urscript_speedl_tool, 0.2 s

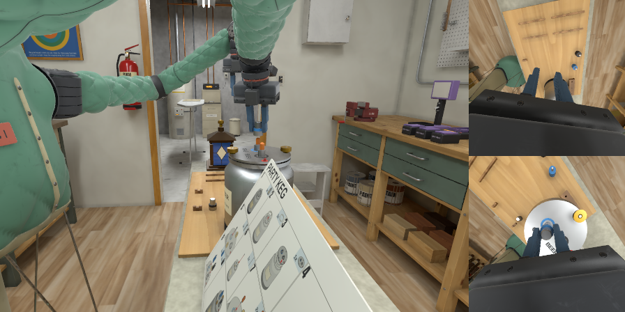R 66 123 721, 10 97 23, 92 0 -38, 25. L 16 45 1024, -1 100 0, 96 0 -28, 30. Base. Camera 1189, 0 27 96, 100 -1 0

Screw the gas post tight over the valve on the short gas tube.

speedl(in_tool([-0.003, -0.002, 0.023, 0.00, 0.00, 0.00]), a=5) # right
rq_move(255) # right
speedl(in_tool([0.000, 0.000, 0.000, 0.00, 0.00, 0.00]), a=5) # left
rq_move(186) # left
set_base([0.000, 0.000, 0.00])
